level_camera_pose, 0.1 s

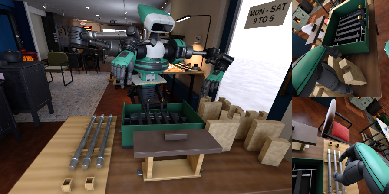R -80 171 552, 0 100 -1, -37 -1 -93, 20, tips 15 23 124, 15 71 126, 7 43 74, -10 40 66, -22 39 59. L 395 271 778, -1 100 1, 78 0 63, 91, tips 15 6 124, 24 -99 125, 6 -100 125, -10 -40 66, -21 -39 59. Base. Camera 455, 2 38 92, 100 -4 0
R480543388500600499463499407020t500500500i500500500m500500500r500500500l500500500 L599568445499600501578500563091t500500500i500500500m500500500r500500500l500500500 B500500500

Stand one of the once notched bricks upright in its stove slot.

Ri500500499r500500499 L599572444500600500578500562091l501500501
